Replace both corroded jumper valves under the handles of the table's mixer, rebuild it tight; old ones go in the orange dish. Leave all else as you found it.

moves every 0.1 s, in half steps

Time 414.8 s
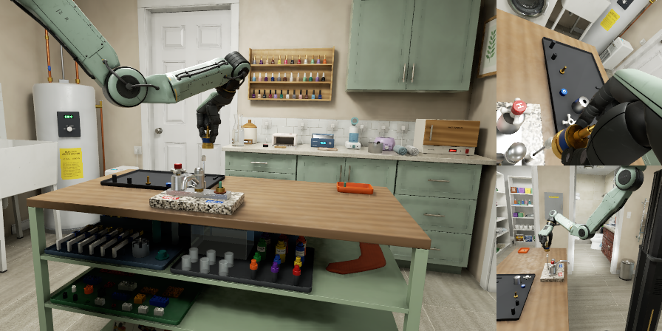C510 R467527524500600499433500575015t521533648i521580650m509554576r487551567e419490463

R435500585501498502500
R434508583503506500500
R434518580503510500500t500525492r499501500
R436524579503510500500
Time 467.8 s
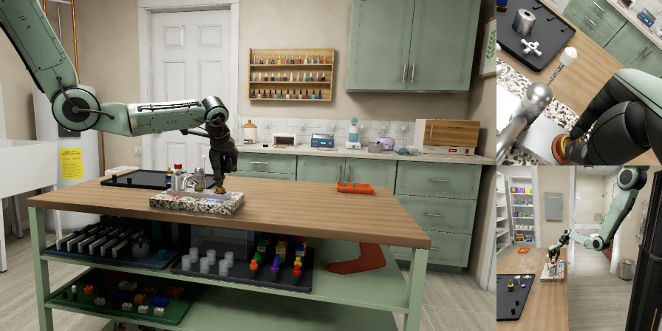C510 R479562509500600500522500598000t519543648i522566650m508553578r487551570e399505442

Rt500500501i500501500
R500500500500502500500t500499500
Ri500501500
Rt500497500i499505500m500500502r500499503
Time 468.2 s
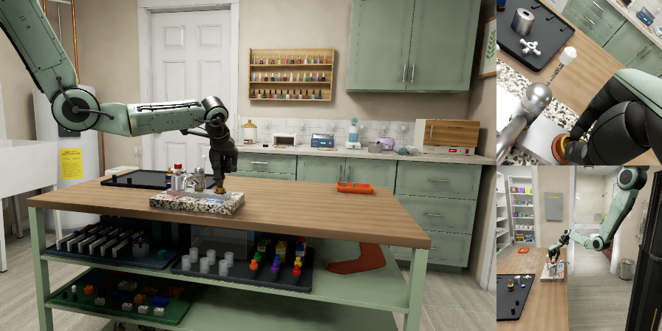C510 R479562509500600500523500597000t519542648i522567650m509554577r487551568e399505442

R500496500t500494500i499508500r500498506
R500488500t500491500i498511500m500499508r500499506
R500474500500498500500t500489500i498512500m499500506r500499507
R500454500t500489500i498512500m499500503r500499506
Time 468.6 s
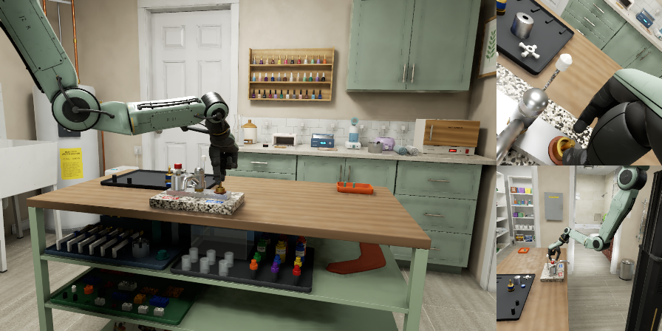C510 R479558509500600500522500598016t519531649i520580650m508553584r487549576e399505442

R498434501t500489500i499511500m500500503
R492416507i499508500m500500503
R487406517t500496500i500504500
R473410534m500500503
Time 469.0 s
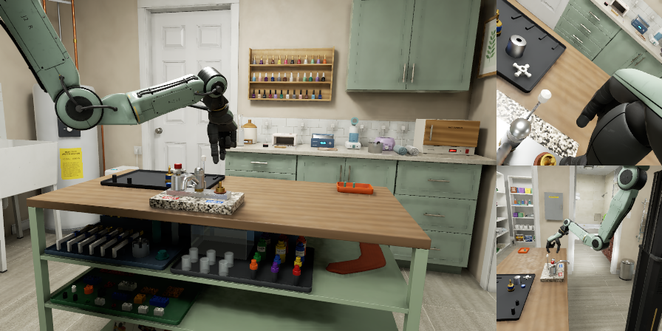C510 R477539512501600501522499597030t519522648i519589650m508553587r487549579e400504444

R458424551
R446446567m500500502
R439466578m500500502
R434486581
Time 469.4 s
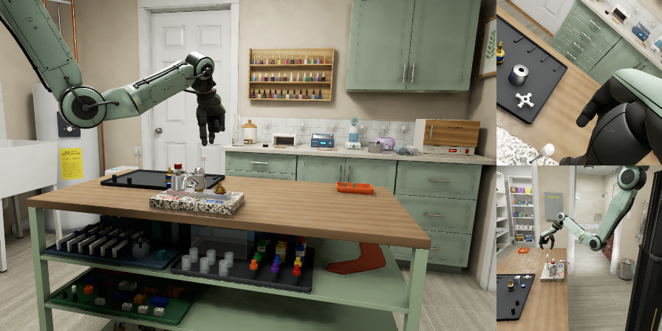C510 R466529525500600500522500597030t519522648i520590650m508553589r487549579e398504449

R432498582
R434510581
R435516580
R435522580
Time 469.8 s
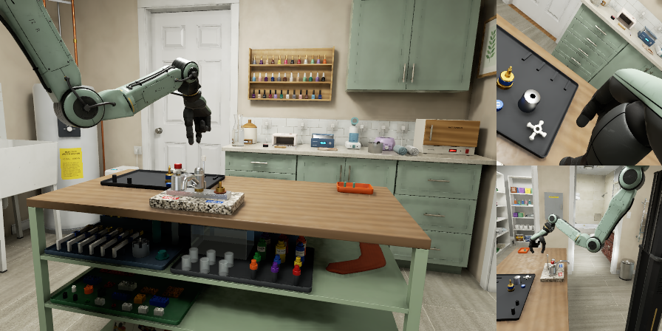C510 R450531545500600500522500598030t519522648i520590650m508553590r487549579e393504456

R435526580500502500500
R437530579
R436532578
R438536577503500501500
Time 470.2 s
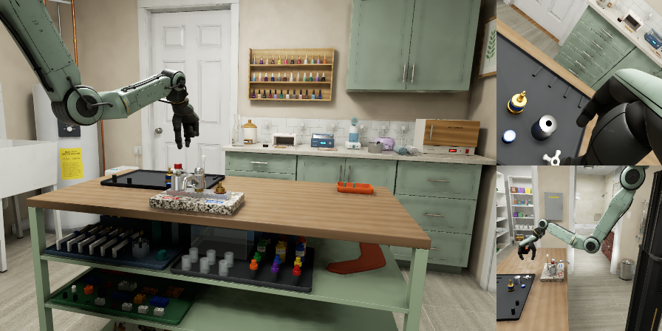C510 R438537560500600499523501597030t519522648i520590650m508553590r487549579e388503462

R439538576
R439542576
R440546573
R444546568
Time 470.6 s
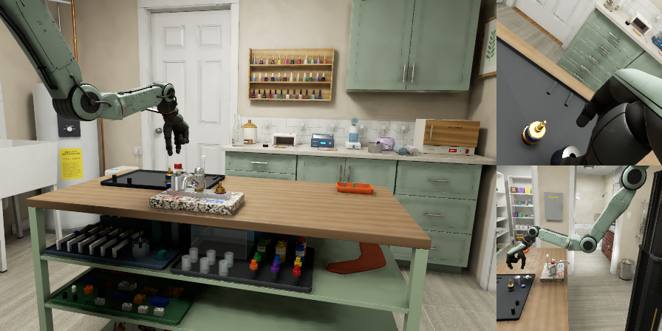C510 R423547579500600499523501597030t519522648i520590650m508553590r487549579e384500470

R452544562
R466540545
R478534526
R493520511
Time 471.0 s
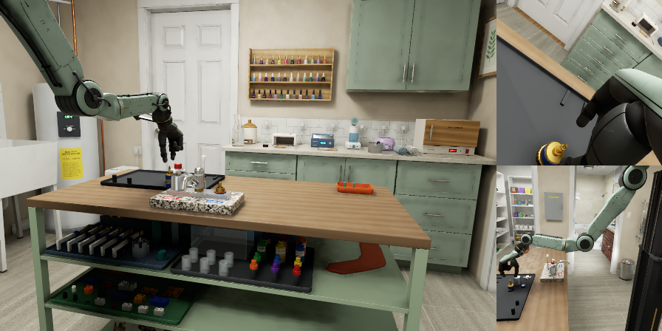C510 R416555588500600500523500597030t519522648i520590650m508553590r487549579e382497477

hold
hold
hold
hold
hold
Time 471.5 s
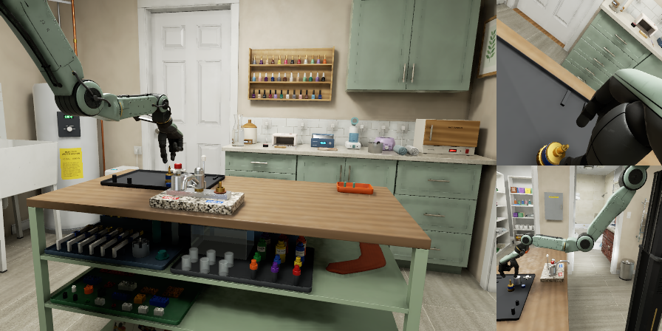C510 R416555588500600500523500597030t519522648i520590650m508553590r487549579e382497477

R504524500
R506550499
R506566499500502500500
R503570501
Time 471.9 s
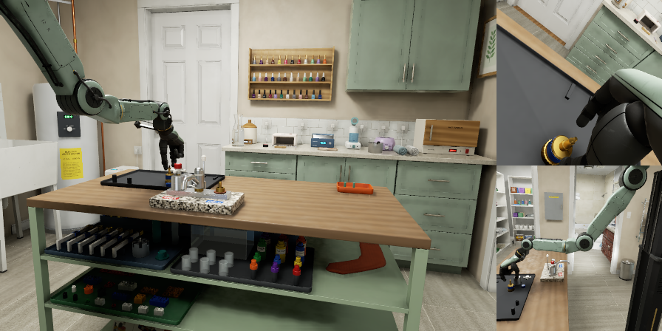C510 R417565587500600500523500597030t519522648i520590650m508553590r487549579e383496478

R500556500
R500534500
R500516500
hold
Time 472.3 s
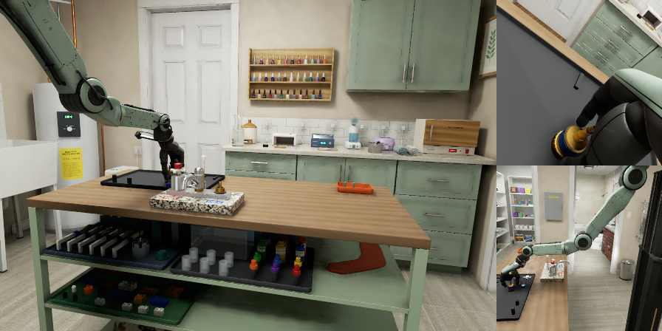C510 R417573587500600500524500597030t519522648i520590650m508553590r487549579e384495479

hold
Rt500502500i500498500
Rt500505500i500495500
hold
Rt500504500i500495500
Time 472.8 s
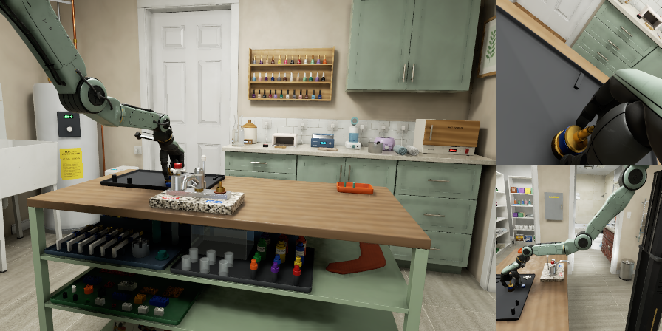C510 R417573588500600500524500597024t519526648i520586650m508553590r487549579e384495479

Rt500504500i500495500
Ri500495500
Rt500504500i500495500
Rt500504500i501495500
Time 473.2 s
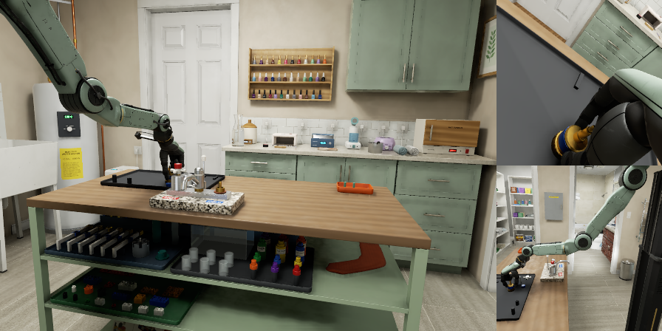C510 R417573587500600500524500597018t519529649i520581650m508553590r487549579e384495479

Rt500501500i500499500
Rt501506499i501492498m500500499r500500499
Rt501514497i502485496m500499496r500500497
Rt502520495i503479494r500500496
R500498500i503481494m500500496
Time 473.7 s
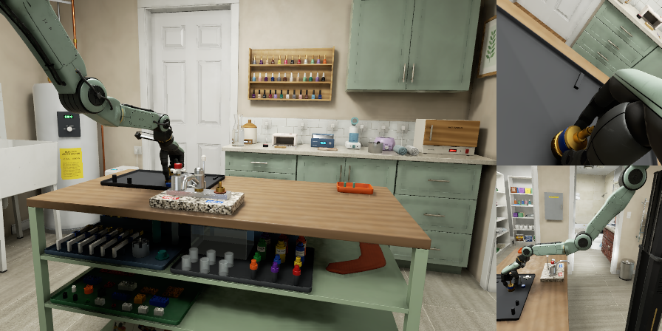C510 R417573587500600500524500597015t520531649i520578650m508552586r487549576e384495479

R500488500t502521494i503480494m500500496r500500497
R500474500m500500496r500500497
R502454496m500500496r500500497
R507434489m500500496r500501497
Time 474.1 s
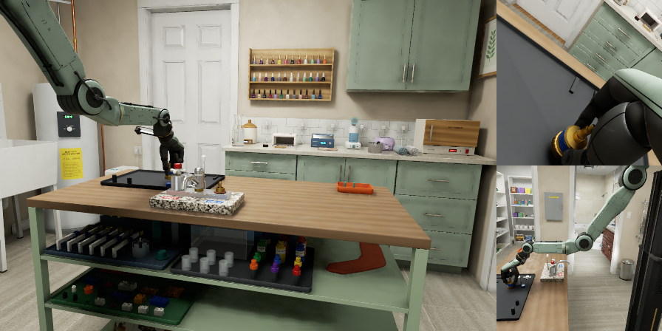C510 R417567587500600500524500597014t520532648i520578650m508552581r487549572e383496478

R520418475
R531414462m500500496r500501497
R542418449
R549424440m500501498r500501497
